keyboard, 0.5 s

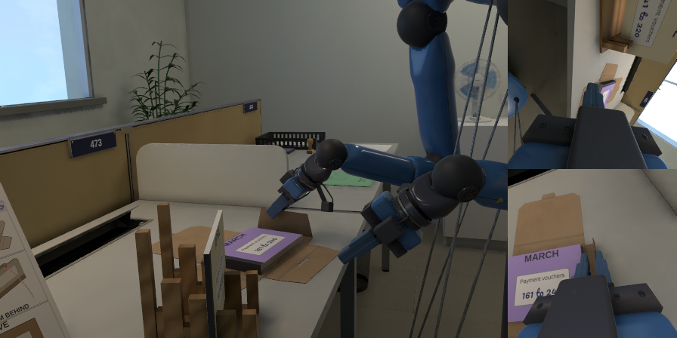R 40 358 1203, -61 71 36, 51 0 86, 14. L 150 319 792, -71 64 28, -59 -77 25, 0. Base. Camera 1176, -1 20 98, 100 4 0

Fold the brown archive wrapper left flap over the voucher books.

R> f1 x14
